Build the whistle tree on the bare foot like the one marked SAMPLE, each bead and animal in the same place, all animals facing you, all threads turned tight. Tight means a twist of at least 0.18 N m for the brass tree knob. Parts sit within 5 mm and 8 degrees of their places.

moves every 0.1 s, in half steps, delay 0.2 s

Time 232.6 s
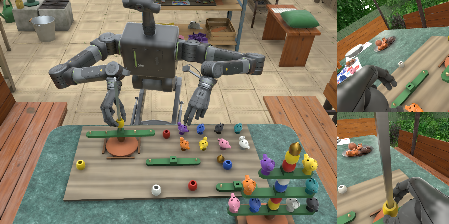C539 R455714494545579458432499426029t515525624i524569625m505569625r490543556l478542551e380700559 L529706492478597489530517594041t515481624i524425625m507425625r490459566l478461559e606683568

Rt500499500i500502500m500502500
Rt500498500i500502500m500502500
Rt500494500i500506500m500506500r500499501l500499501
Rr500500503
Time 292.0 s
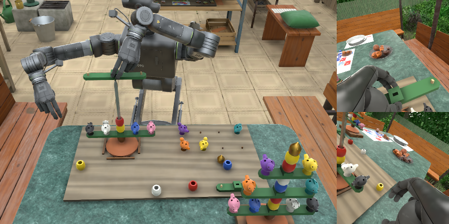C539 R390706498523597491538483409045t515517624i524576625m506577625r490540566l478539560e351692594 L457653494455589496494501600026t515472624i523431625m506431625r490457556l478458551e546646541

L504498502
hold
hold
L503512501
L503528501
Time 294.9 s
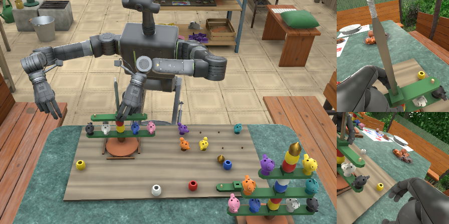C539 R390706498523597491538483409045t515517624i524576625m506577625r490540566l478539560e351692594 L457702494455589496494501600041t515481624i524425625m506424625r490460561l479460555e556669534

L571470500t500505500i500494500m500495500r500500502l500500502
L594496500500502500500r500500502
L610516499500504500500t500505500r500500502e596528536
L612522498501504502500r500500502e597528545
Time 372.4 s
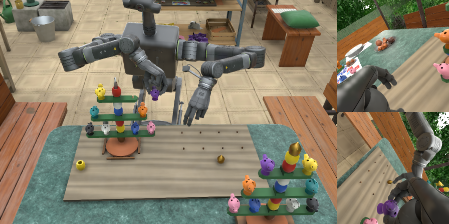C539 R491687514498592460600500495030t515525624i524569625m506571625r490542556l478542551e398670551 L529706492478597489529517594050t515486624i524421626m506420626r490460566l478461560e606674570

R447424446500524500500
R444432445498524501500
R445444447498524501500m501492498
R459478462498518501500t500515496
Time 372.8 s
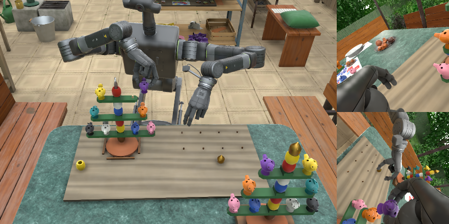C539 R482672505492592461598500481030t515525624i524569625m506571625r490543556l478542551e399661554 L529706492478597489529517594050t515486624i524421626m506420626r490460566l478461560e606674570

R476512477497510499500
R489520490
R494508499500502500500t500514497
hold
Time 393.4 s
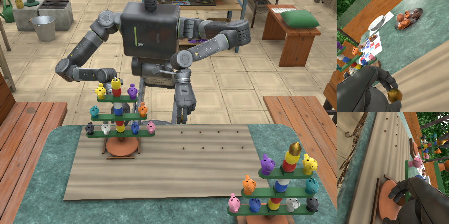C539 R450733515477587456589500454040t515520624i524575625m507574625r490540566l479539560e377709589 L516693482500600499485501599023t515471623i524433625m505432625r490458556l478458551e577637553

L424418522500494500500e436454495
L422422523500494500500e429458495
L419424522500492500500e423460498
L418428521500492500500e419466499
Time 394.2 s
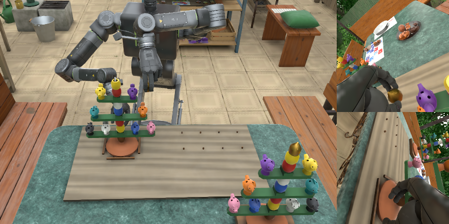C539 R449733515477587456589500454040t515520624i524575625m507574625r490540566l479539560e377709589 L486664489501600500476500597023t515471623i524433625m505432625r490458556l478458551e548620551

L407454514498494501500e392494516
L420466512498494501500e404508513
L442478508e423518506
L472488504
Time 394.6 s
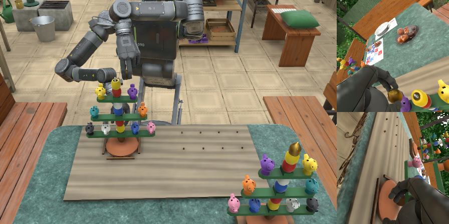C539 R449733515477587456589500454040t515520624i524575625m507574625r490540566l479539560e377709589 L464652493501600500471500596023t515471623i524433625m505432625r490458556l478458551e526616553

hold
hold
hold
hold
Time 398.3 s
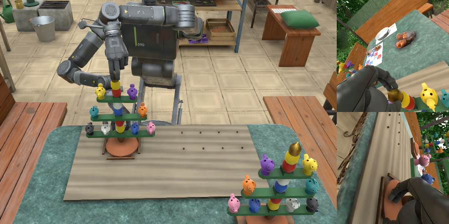C539 R450740511478586454589498454038t515520624i523572626m506574625r490540566l479539560e379712590 L455655494501600494475506597023t516470624i524432625m506431625r490457556l478458551e521622550

R499514498 L501500502501604494500
Ri501508501 L501498502501604494500
L501498502501606494500
Rm500504502 L501500502502606496500
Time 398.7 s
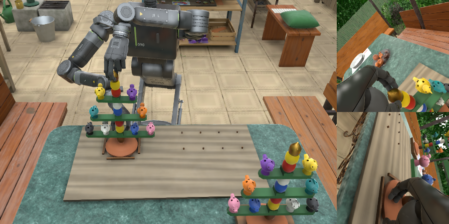C539 R450740511478586454589498454039t515520624i524573626m506574625r490540566l479539560e379712590 L455655494501600495532505595023t516470624i524432625m506431625r490457556l478458551e535626547

L501498502502604496500e487542482
L499498503501602494500
Ri501506500m501505501 L499500503501586497500
L498500504501558497500t502487496i499508498m500507497
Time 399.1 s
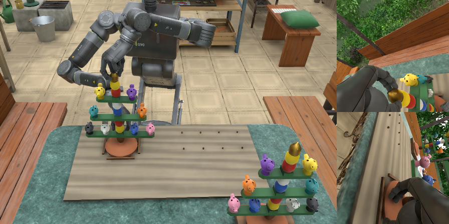C539 R450740511479586454589498455040t515520624i524575626m506574625r490540566l479539560e379712590 L456655494501600495588502548024t516470624i524432625m506431625r490457556l478458551e539636542

L499500503502514499500t501495499i500502500m500502500
Ri500505501 L500500504502472499500t500500499i500499500m500499500
L502500503501434502500t500500499i500497500m500498500e551478506
Ri499504501 L500500504499408503500t501501500i500497500m500497500
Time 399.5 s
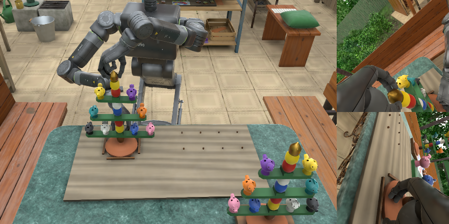C539 R450740511479586454589498455040t514519624i525576625m506574625r490540566l479539560e379712590 L455655493500600494600500509024t515472624i524433625m506432624r490457556l478458551e532639541

Rm500505502 L501500502499394506500t501501500i500497500m500497500
L502500499499392506500
Ri500503501 L501500497500392507500i500499500
R497514495 L499500498500392507500t500501500i500501500
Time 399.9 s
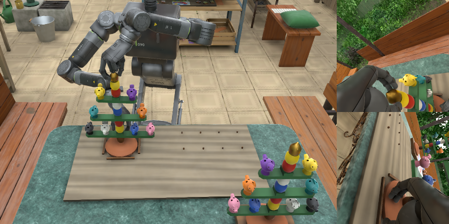C539 R450740512479586454589498455041t514519624i524576626m507575625r490540566l479539560e379712590 L455655494501600495579502562030t515474624i524430625m506427625r490457556l478458551e540633543

Ri500502500 L501498497497392507500i500502500e427456527
L502498499499392506500t500500501i500499500r500503510l501503509
Ri500502500 L502500496505416504500t500497500i500498500
L503504493511446503500t500497500
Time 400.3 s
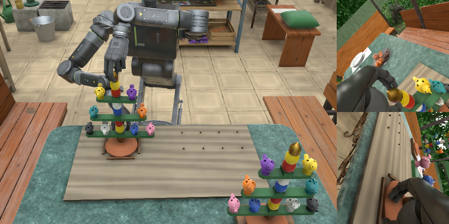C539 R451741512479586454589498455040t514519624i523575626m506574625r490540566l479539560e379712590 L455655494500600494513505599032t515475624i524429625m506427625r490457556l478458551e532624548

L507504493508490502500t500499500i500501500
R497514495i500501500 L505502497506530501500t500494498i499504499m500504499r500499500l500500499
L505500497503566501500t501486496i499508499m500507498r500500497l501500497e565508483
Ri501501500 L502500496500590500500t501481494i499510498m500509497
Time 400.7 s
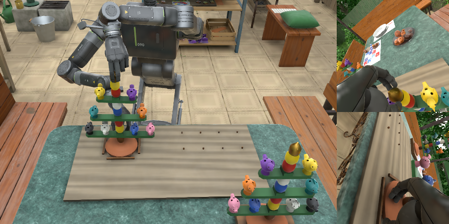C539 R450741512479586454589498455041t514519624i523576625m506574625r490540566l479539560e379712590 L455656494500600499473501596031t515473624i524427625m506427625r490460565l479461559e520623550

R495514496 L502500496498602501500r500500497l501499497
Ri501501501 L501500497501606502500t501483494i499510498m500506498r500500497e563542477
R495516496i500500501 L499500498501606502500t501485496i499509499m500505499l500500498
Rm501507503 L499498498500606500500t501490498i499507499m500504500r500500497l500500498
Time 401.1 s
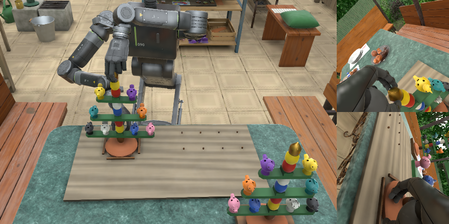C539 R451741511479586454589498455040t514519624i524575625m506574625r490540566l479539560e379712590 L456656493500600500530500596024t516469623i524430625m506431624r490460563l479461556e534627546

L498498501500606500500l500500498
L498500501500604500500r500499497l500499498
R492514495 L498500501499586503500t502488496m500505498l500499498
Rm501509502 L498500504500562500500t502489497m500504499
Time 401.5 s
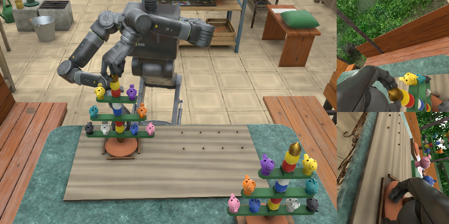C539 R451741511479586454589498455039t514519624i524574625m506573625r490540566l479539560e379712590 L456656493500600500587500549025t515470624i523430625m506431625r490460559l479460554e538637542

L498500504500518500500t501496499i500502500m500501500r500500501l500501500e489494505
Ri500502500 L498500504499476498500t500501500i500499500m500499500l500501501
Rm500510502 L502500503501434497500i500498500m500498500r500501501
L501500502501406497500t501501500i500497500m500498500
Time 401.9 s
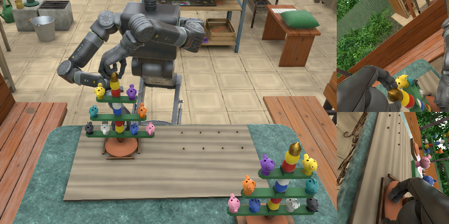C539 R451741511479586454589498455039t514519624i524574626m506573625r490540566l479539560e379712590 L456656493499600500600501508025t515470624i523430625m506431625r490459557l478459552e530639541

Rm500510503 L500500500500394500500t501501500i500497500m500498500
L502500499498392501500i500499500m500499500
R495514496 L502500499500390500500i500501500e481442526
L499498498500390500500
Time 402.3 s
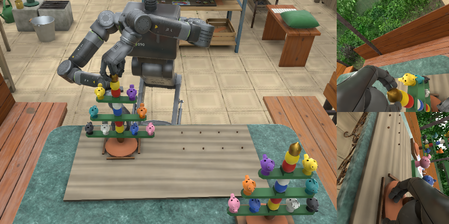C539 R451741512479586454589498455040t514519624i524575625m506574625r490540566l479539560e379712590 L456656493500600501578500562030t514472624i523427625m506428625r490460559l478460553e539635543

Ri500500501 L499498498500390500500
L501500497500392500500i500499500m500502500r500500507l501501507
Ri500499500 L501500497500418500500t500498500i500499500m500504500
Rm501509503 L501500497500450500500
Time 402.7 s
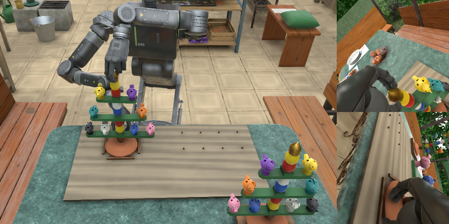C539 R451741512479586454589498455040t514519624i524575625m506574625r490540566l479539560e379712590 L456656494499600500512500599030t515473624i523428625m506427625r490460559l478460553e531624548

Ri500498500 L503500498500490500500m500504500r500499502
L503500498500528500500t500502500m500504500
L503500498502566499500t501501500m500499500
L503502498502590499500t501494499i500503500m500501500r500500499l500499499
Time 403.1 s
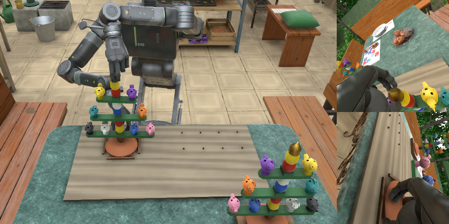C539 R450741512479586454589498455040t514519624i524575626m506574625r490540566l479539560e379712590 L455656494499600499473501596028t514472624i523427625m506431625r490460566l479461560e521623550

L501500497500602500500t501490498i500505499m500503499r500500497l501500497e578532477
L499500498501606502500
Rm500510503 L500500500501606502500t500491498i500504499m500505498r500500497l501500497
L500500500501606502500t501490497i499505499m500506498r500500497l501500497
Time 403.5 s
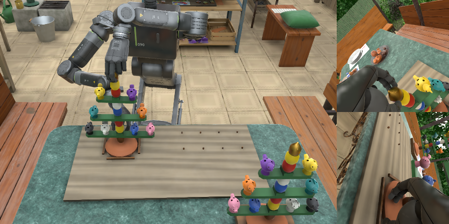C539 R451741512479586454589498455039t514519624i524574626m506574625r490540566l479539560e379712590 L456656493500600500530500595026t515470624i524429625m506431625r490460565l479461559e534627546

Ri500501499m500511503 L500498500500606500500t501489497i499506499m500507497e489544486
L498498501500604500500t502487496i499507499m500508497r500500497l500500498
Rm501512503 L497498502498586501500t502485495i499508498m500509496r500500497l500500498
Ri500501500 L498498504500562500500t501487496i500507498m500508497r500500498
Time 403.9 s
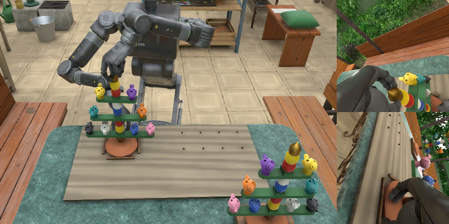C539 R451741511479586454589498455039t514519624i524573626m506573625r490540566l479539560e379712590 L456656493500600501582500558024t515469624i523429625m506431625r490460561l480461555e538637542

L499498506500518500500t500495499i500502500m500503500r500500501l501500500
Ri500500501m501513504 L499498506500476500500t501500500i500499500m500499500l500500501
L502498503499434498500t501501500i500497500m500498500e555482501
Rm500513504 L501498502501406497500t502501500i500497500m500497500l500500501
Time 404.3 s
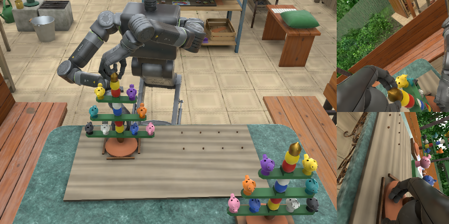C539 R451741511479586454589498455040t514519624i524574625m507574625r490540566l479539560e379712590 L456656493499600500600501509024t514470624i524430625m506432625r491460559l479461553e530640541

L501500502502392499500i500497500m500498500
L500500500500390500500t500501500i500499500
L502500499500392500500i500502500e479444523
L501500497500390500500i500503500
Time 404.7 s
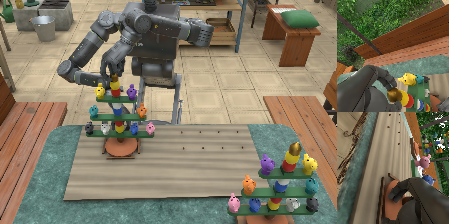C539 R450741512478586454589498454040t514519624i524574626m506574625r490540566l479539560e379712590 L456656494500600501578500563030t515472624i523427625m506428625r491460560l479461555e539635543

L501500497500390500500
L501500497500394500500i500499500m501502500r499500506l500500505
L499498498497418499500t500498500m501505500e422480526
L501500497499446498500
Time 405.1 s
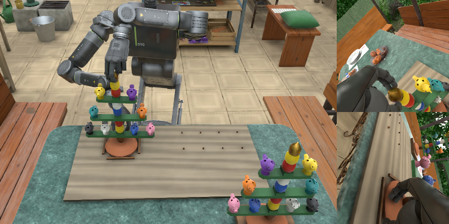C539 R450741512478586454589498454040t514519624i524574626m506574625r490540566l479539560e379712590 L456656493499600500512500599030t515473624i524428625m506428625r491460560l479461555e531625547

R497516495 L503500498500474500500m500505500
L503500498i500501500m500501499
R497514495 Lt501493498i500504499m499503498r500499498l500500498
Rm501512504 Lt501492498m499503498r500500497l501500497
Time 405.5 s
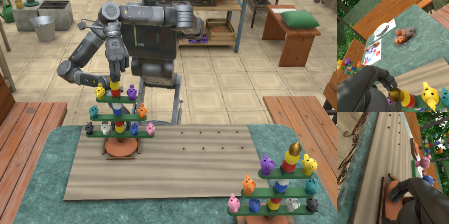C539 R450741512479586454589498455040t514519624i524574626m506575625r490540566l479539560e379712590 L456656493500600499470501595028t515472624i524427625m507432625r490460566l479461560e519623551

Lt501491498i500504500m500504499
R496516493 Lr500500497l501499497
L501500497500502500500t501489497i499505500m500505499r500500497
L501500497500518500500t501487496i499505499m500506498l500500498
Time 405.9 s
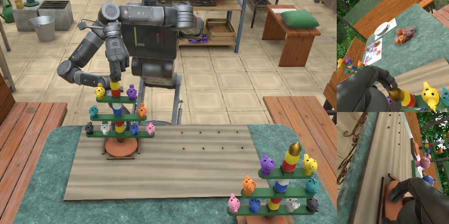C539 R450741512478586454589498454040t514519624i524574626m506575625r490540566l479539560e379712590 L456656494500600499469501595025t515471624i524429625m506433624r490460564l479461557e519623551

L502500496502538499500t501486496i499507498m500507498r500500497l500500498
R497516495 L502500496502566499500t501486496l500500498
L501500497500590500500r500499497l500499498e581518478
L501500497501602502500t501485496m500507498r500499497l500499498
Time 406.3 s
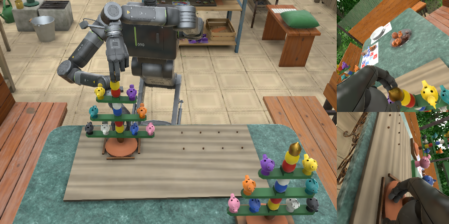C539 R450741512479586454589498455040t514519624i524574626m506574625r490540566l479539560e379712590 L456656494500600499477501597024t515470624i523429625m506433625r490460561l479460555e523623550

L500500500501606502500l500499498
Rm501514503 L498500501500606500500i499508499m500508498r500499498e540546477
L498500501499606498500t502484495m500509497l500499499
Ri500502500 L498500501502604499500t502482494i499510498m499510496r500498499
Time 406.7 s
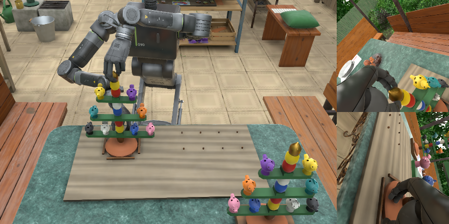C539 R451741511478586454589498455039t514519624i524574626m506573625r490540566l479539560e379712590 L456656493500600500538500592023t515470624i523429625m506433625r490459558l478459552e537629545

L498502501502602499500
Rm501515504 L498502501502588499500
R495514496 L498500504500562500500t502485495i499508498m500508497
L499500506502520499500t501494498i500503499m500503499
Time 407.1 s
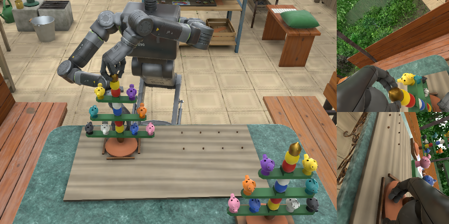C539 R451741511478586454589498454039t514519624i524574625m506574625r490540566l479539560e379712590 L456656493500600499594500534023t514469624i523430625m506433625r490458556l478458551e536638541

R495514496 L500500504502476499500t501500500i500499500m500499500e524490501
L500500504502434499500t501501500i500498500m500498500
L503500505502406499500t502501500i500497500m500498500
L502500503502394499500t501501500i500497500m500498500
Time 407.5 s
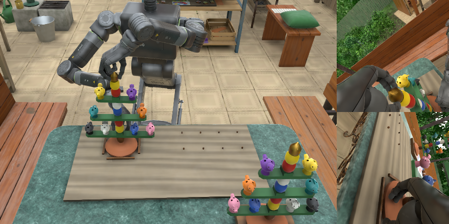C539 R451741511479586454589498455040t514519624i524574625m507574625r490540566l479539560e379712590 L456656493499600499599501516025t513471624i523430625m505433625r490457556l478458551e532639541

L500500500500390500500t501502500m500499500
Ri500499500 L501502497500390500500t500502500e475444525
L501500497500390500500t500501500i500502500m500500499
Rm500515504 L501500497500392500500
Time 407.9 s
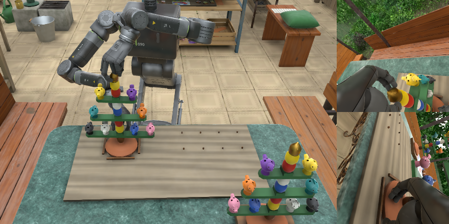C539 R450740512478586454589498454040t514519624i524575626m507575625r490540566l479539560e379712590 L456656494500600500565500576030t514473624i523427625m505429625r490457556l478458551e539632544

L501498497498394501500t501500500i500500501m501502500r500503510l501503509
Rm500514503 L500500496500416500500t501497501i500503501m501504501
L499500494502446499500i500504500
L500502493502490499500t500497500i500506500m500505500l500500502e480510498
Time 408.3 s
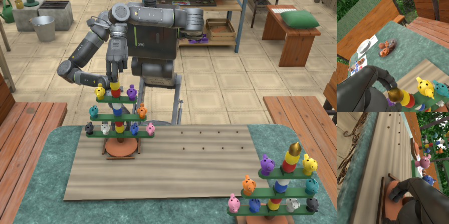C539 R450740512478586454589498454040t514519624i523574625m506575625r490540566l479539560e379712590 L456656493500600499494501600031t514474624i523428625m506429625r490458558l478459553e526624549

L501502494502528499500t500499500m500501500
L504502495503566501500t501491497i500503499m500504498r500499499l500500499
L503502498501590502500t501482495i500506498m500507497r500500497l501500497
L503500498501604502500t501478493i499508497m500510496
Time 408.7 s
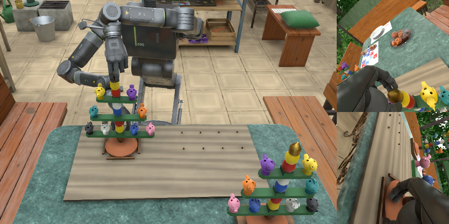C539 R450741512478586454589498455040t514519624i523574625m506575625r490540566l479539560e379712590 L455656493500600500480500598027t515474625i523432626m506432626r490460566l479461560e521625549

Rm501513504 L502500496500606500500t500478493r500500497e560538479
L502500496500606500500i499508498m500510496r500500497l501500497e542536483
Rm501513504 L502498496501604502500
L502498496501606502500r500500497
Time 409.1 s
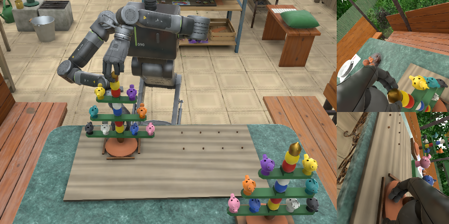C539 R450741512478586454589498454040t514519624i523574625m506575625r490540566l479539560e379712590 L455656493501600501547499588024t516471624i524433625m506432625r490460563l479461557e536631544

L500498496501604502500r500500497l500500498
L501498497499586503500e448516497
L499500498499562503500t499483495i499507498m499508497
L499498498501518502500t500493498i500502499m500503499r500500501
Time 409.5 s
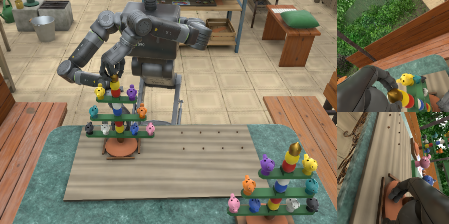C539 R450740512478586454589498454040t514519624i523574625m506574625r490540566l479539560e379712590 L456656493501600500594499534024t516471624i524433625m507432625r490460559l479461554e534639541

L499498498502476499500t500501500i500499500m500499500l500500501
Rm500513503 L501498497500434500500i500498500m500498500e551488499
L502498499500406500500t501501500i500497500m500498500
L502500499500394500500t501501500i500497500m500497500e535456514
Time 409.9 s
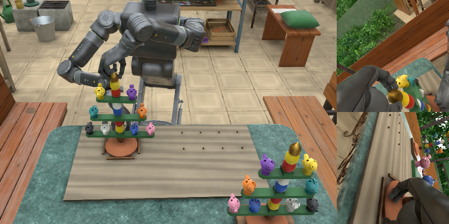C539 R450741512478586454589498455040t514519624i523574625m506574625r490540566l479539560e379712590 L455656493501600500599499517026t516473624i524433625m507432625r491460559l479461553e530639541

L500500500500392500500t501503500i500497500
L497500499501392502500i500498500m500499500
L497500499501390502500t500503500i500500501r500500502l501500502e453450527
L501500497500390500500t499502500i500501500r500499504l500500502
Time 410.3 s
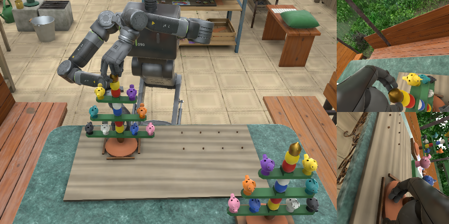C539 R451741512478586454589498454040t514519624i523574625m506574625r490540566l479539560e379712590 L456656493501600500564499577031t516475625i524429625m507429625r491460560l479461554e538632544

L501498497499392498500t498497500m500502500r499499506l500500505
L501500497500416500500t499495500i500505500m500505500
L501500497500448500500t499495500
Rm501512504 L503500498500492500500t500496500m500505500r500500501
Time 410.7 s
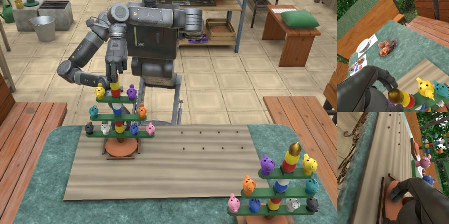C539 R450741512478586454589498454040t514519624i523574625m506575625r490540566l479539560e379712590 L455656493500600500493500600033t516477625i524429625m507429625r490460563l479461557e525624549

L503500498500528500500t501496499i499501500m500501500
L503502498500566500500t502488497i499505499m499505498r500500498l500499499e563502484
R497516495 L502502499502590499500t502481494i498509497m499508496r500500497l501500497
L503500498503602501500t501479493i499511497m500509496
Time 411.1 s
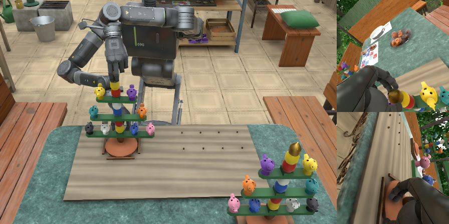C539 R450741512478586454589498455040t514519624i523574625m506575625r490540566l479539560e379712590 L455656493500600500480500598027t515474625i524432626m507433626r490460566l479461559e521624550

L501500497501606502500t500479494i499512497m500510497r500500497l501499497
L501498497501606502500t499480494r500500497l501499497e544546480
L501498497501608502500t499482495i498510498m500508498
L501498497501606502500t499486496i498508498m500507498r500500497l500500498
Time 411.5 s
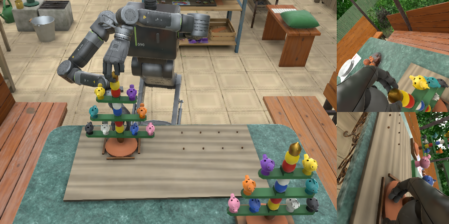C539 R450741512478586454589498455040t514519624i523574625m506574625r490540566l479539560e379712590 L455656493501600500546499589023t517471624i524433625m506433625r490460563l479461556e536629545

L501500497500604500500t499485496l500500498
L499500498498586501500m500507497r500499497l500500498
L500500500498562501500t499488497i499506498m500506498
L502500499500516500500t500495499i500502500m500502500r500500501l500500501
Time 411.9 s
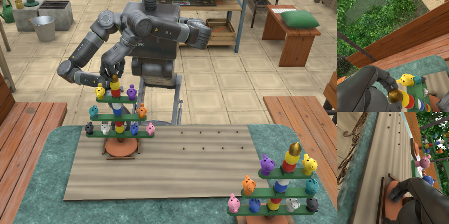C539 R451741512478586454589498455040t514519624i523574625m506574625r490540566l479539560e379712590 L455656493501600500594499534024t516472624i524433626m506433625r490460559l479460553e534638541

Rm501513503 L502500499500476500500t501500500i500499500m500499500e525492498
L502498499500434500500t501501500i500498500m500498500
L502500499500408500500t501501500i500498500m500498500
L502500499500394500500t501502500i500498500m500498500
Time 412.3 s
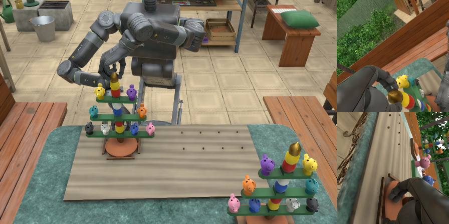C539 R450741512479586454589498455040t514519624i523574625m506574625r490540566l479539560e379712590 L455656493500600500599500513025t515473625i524433626m506433625r490459559l479460553e531639541

L499500498500390500500t500504500i500496500m500496500r500500501e507446522
L499500498500390500500m500496500r500500502l501501502
L499500498500392500500i500498500m501498500l501502503
L501500497500390500500r500500502
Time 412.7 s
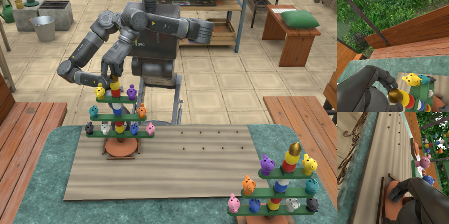C539 R450741512478586454589498454040t514519624i523574625m506574625r490540566l479539560e379712590 L455656493501600500564499577031t516476625i524430626m506430626r490460560l479460554e538632544

L501498497500394500500t500496500i500503500m500503500r500500505l500500504e412470529
L501498497500416500500t500493500i500506500m500506500
L501498497500446500500i500506500e443508510
Rm500512504 L503502498500474500500i500506500m500506500
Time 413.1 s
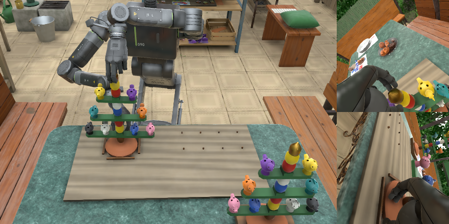C539 R450741512478586454589498454040t514519624i523574625m506575625r490540566l479539560e379712590 L455656493500600500502500600036t515478625i524428626m506428626r490460562l479462557e525623549

L503502498t500495498i499502499m500502498
Lt501487496i499505498m500505497r500500497l500499498
Rm501512504 Lt501481494i498507497m500507496l501500497
Rm501512504 Lt501481494i499509497m500508497
